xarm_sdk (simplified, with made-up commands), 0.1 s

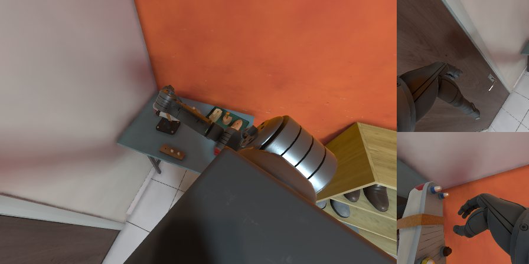R 582 -411 1002, 9 -55 -83, 93 -25 27, 24, tips 13 21 104, 20 57 106, 5 58 105, -8 34 55, -18 33 50. L 367 435 1552, 0 0 -100, -100 0 0, 81, tips 13 10 103, 18 -89 104, 3 -89 105, -11 -90 102, -24 -88 86. Base. Head -50 54. Camera 100 -55 1523, 38 -45 -81, -76 -65 0
right.set_servo_cartesian([581.9, -411.5, 1001.8, 161.6, 29.3, 65.6])
right.set_gripper_position(256)
right.move_thumb(13.0, 20.6, 104.5)
right.move_index(19.9, 57.4, 105.5)
right.move_middle(5.5, 57.6, 105.5)
right.move_ring(-8.3, 34.0, 55.1)
right.move_little(-17.8, 32.6, 49.8)
left.set_servo_cartesian([366.7, 434.9, 1552.1, 179.9, 0.0, -90.0])
left.set_gripper_position(850)
left.move_thumb(12.7, 10.3, 103.3)
left.move_index(17.7, -89.0, 104.3)
left.move_middle(3.3, -89.5, 105.3)
left.move_ring(-10.6, -90.1, 102.1)
left.move_little(-23.6, -87.9, 85.7)
base.move(0.0, 0.0, 0.0)
head.move(-49.5, 54.2)

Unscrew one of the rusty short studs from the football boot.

right.set_servo_cartesian([551.8, -435.7, 997.8, 160.4, 30.9, 53.5])
right.set_gripper_position(261)
right.move_thumb(12.9, 20.5, 104.4)
right.move_index(19.7, 58.2, 104.8)
right.move_middle(5.7, 57.6, 105.4)
right.move_ring(-8.3, 34.0, 54.9)
right.move_little(-17.2, 32.6, 48.9)
left.set_servo_cartesian([366.7, 434.9, 1552.1, 179.9, 0.1, -90.0])
base.move(0.0, 0.1, 0.0)
